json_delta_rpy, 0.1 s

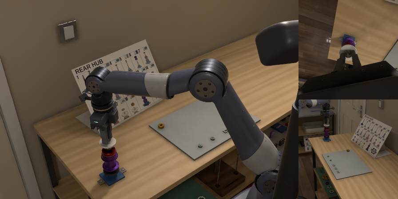R 509 317 183, 0 0 -100, 58 -81 0, 22. Base. Camera -348 741 938, 69 -49 -54, -60 -80 -4

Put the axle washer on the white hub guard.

{"arm": {"position": {"x": 0.3, "y": 0.6, "z": -0.8}, "grip": 0.00}}
